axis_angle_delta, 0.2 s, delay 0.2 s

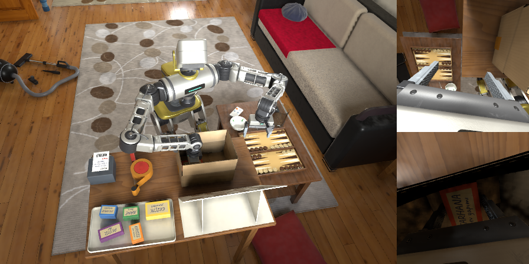R 364 -159 33, -3 -7 -100, -94 34 0, 80. L 434 178 176, 0 0 -100, -51 -86 0, 109. Base. Camera 1025 -552 1215, -54 35 -76, 50 86 4

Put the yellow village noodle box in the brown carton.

right position: 0.0 0.0 7.1; rotation: 0.67 -0.72 -0.21 0.1
left position: 0.0 0.0 0.0
base: 0.0 0.0 0.0
